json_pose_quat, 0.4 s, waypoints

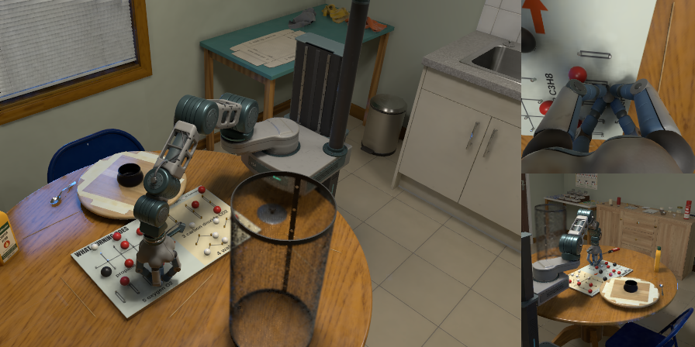R 667 70 34, 0 0 -100, 68 73 0, 16, tips 0 -17 157, 18 0 157, 0 18 157, -17 0 157. Base. Camera 1195 874 1135, -61 -51 -60, -67 74 5
{"arm": {"position": [0.667, 0.070, 0.034], "rotation": [0.000, -0.367, -0.930, 0.002], "gripper": 0.016, "thumb": [0.000, -0.017, 0.157], "index": [0.018, 0.000, 0.157], "middle": [0.000, 0.018, 0.157], "ring": [-0.017, 0.000, 0.157]}, "base": [0.000, 0.000, 0.000]}

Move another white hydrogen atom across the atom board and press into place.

{"arm": {"position": [0.659, 0.071, 0.065], "gripper": 0.000, "thumb": [0.000, -0.007, 0.152], "index": [0.002, 0.000, 0.149], "middle": [0.000, 0.002, 0.147], "ring": [-0.001, 0.000, 0.148]}}
